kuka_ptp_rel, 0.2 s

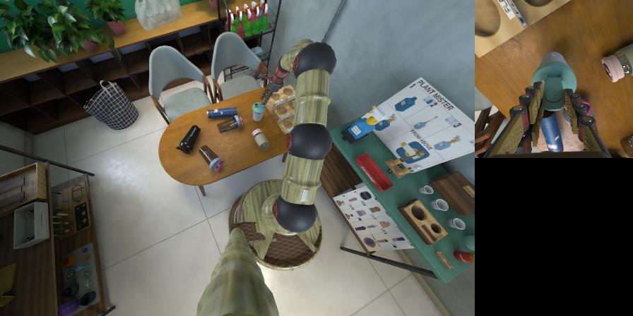R joints 12 53 9 71 19 50 72, 754 -84 205, 3 25 -97, -99 13 0, 30. Torso joints 213. Camera 36 183 1058, 35 -4 -93, -11 -99 0

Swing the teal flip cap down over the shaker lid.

PTP_REL {A1 -3.47, A2 -0.86, A3 0.00, A4 0.85, A5 -9.76, A6 -2.33, A7 9.91}
GRIP(18.4)
